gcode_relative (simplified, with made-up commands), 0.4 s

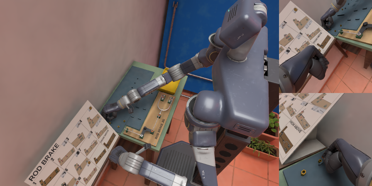R 574 152 12, 21 46 -86, 79 45 43, 0, tips 21 44 80, 17 49 125, 6 43 75, -10 40 66, -22 39 60. L 361 338 66, -1 0 -100, -90 43 1, 0, tips 21 -44 80, 18 -47 124, 6 -44 74, -10 -40 66, -22 -39 60. Base. Camera 138 635 1005, 26 -59 -76, -92 -39 0

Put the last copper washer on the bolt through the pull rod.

T1 G91 G1 X2.9 Y-9.0 Z-0.5
T1 M100 (index) 1.4 -3.6 -1.8
